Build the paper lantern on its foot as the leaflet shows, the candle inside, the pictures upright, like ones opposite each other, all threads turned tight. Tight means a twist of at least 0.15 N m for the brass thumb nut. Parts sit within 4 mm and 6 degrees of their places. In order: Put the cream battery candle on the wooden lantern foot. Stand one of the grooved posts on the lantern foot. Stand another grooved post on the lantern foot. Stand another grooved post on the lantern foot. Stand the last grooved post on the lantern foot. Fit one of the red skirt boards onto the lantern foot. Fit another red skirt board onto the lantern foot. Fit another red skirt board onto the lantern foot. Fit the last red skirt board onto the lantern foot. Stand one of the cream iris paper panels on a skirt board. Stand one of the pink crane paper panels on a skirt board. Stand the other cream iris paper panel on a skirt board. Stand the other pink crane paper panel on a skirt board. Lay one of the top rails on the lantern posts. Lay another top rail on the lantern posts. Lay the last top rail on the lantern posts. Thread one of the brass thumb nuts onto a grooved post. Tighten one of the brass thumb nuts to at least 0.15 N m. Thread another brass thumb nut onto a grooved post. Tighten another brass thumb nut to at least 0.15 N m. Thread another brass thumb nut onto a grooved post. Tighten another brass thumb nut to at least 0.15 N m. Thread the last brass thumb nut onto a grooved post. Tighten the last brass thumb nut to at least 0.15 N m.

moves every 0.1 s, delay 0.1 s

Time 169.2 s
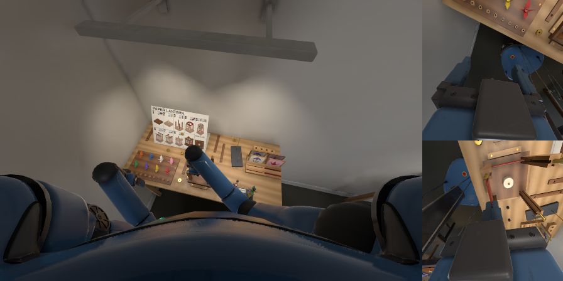C558 R481694319500600500522500598003e536651263 L401682299492599509600508500094e453653238

R500522500
R500530500
R500535500
R500537499
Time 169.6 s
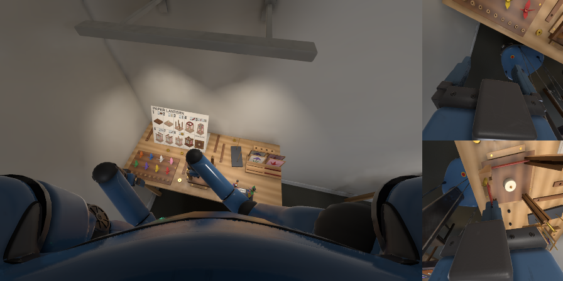C558 R481706319500600500522500598003e537651263 L401682299492599509600508500094e453653238

R500537499
R500536500
R500534500
R500528500
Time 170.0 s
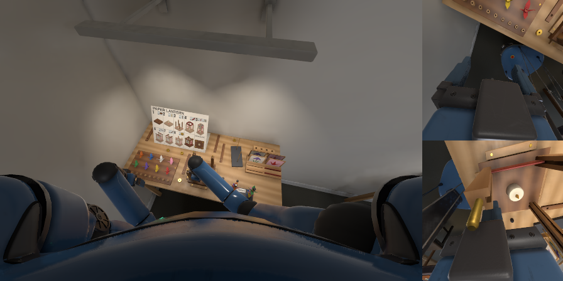C558 R481723319500600500522500598003e536651263 L401682299492599509600508500094e453653238

R500520500
R500513500
R501508500500500500512
R500504500
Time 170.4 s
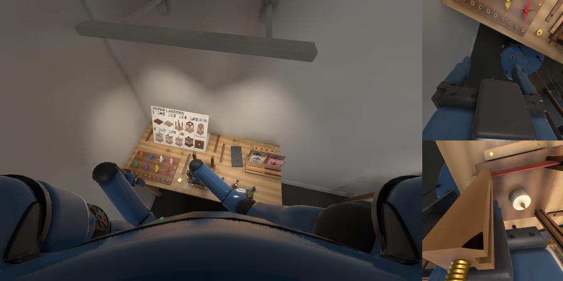C558 R481729319500600500522500598003e535650264 L401682299492599509600508500094e453653238

hold
hold
hold
hold
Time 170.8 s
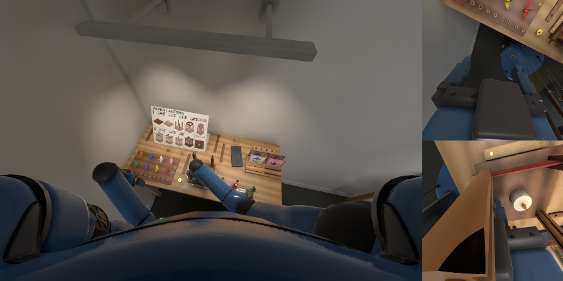C558 R481730319500600500522500598015e535650264 L401682299492599509600508500094e453653238

hold
hold
R501488499
R501475500
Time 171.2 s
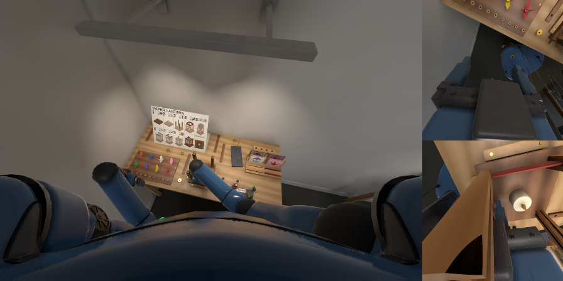C558 R481728319500600500522500598015e536650264 L401682299492599509600508500094e453653238

R500463500
R500454500
R503449500
R508448501
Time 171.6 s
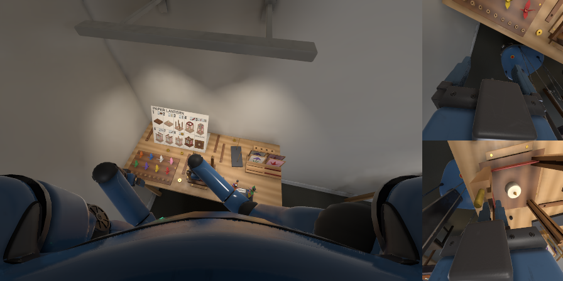C558 R482709319500600500522500598015e538651262 L401682299492599509600508500094e453653238

R513449502
R519452503500500500500
R532466505501500499500
R543483507501500499500
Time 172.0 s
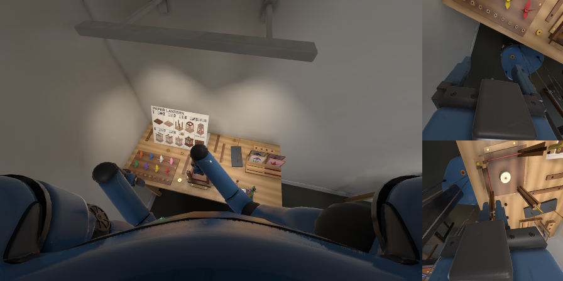C558 R491689321500600501522499598015e541652261 L401682299493599509600507500094e453653238

R550496508501500499500
R553503509502500499500
R554507509
R553509508502500499500
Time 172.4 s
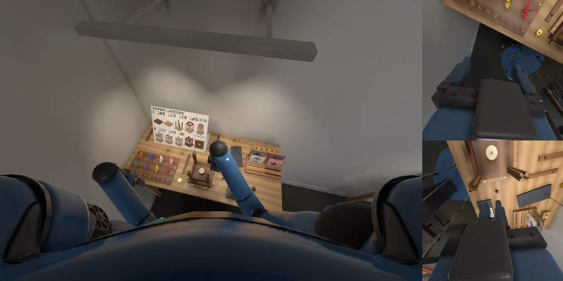C558 R513689324500600503522497598015e549654255 L401682299493599509600508500094e453653238

R553510508
R553510509502500499500
R553510509
R553510509502500498500
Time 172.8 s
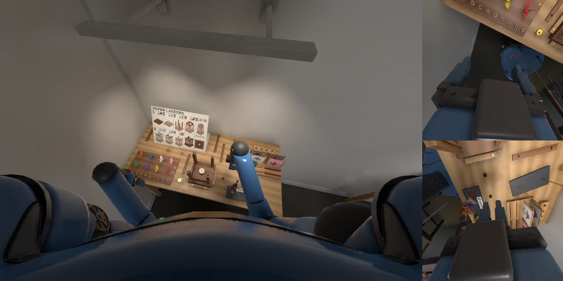C558 R536694328500600506522494597015e553654249 L401682299493599509600507500094e453653238

R553510508502500498500
R553510509502500499500
R553510509502501499500
R553510509502501499500
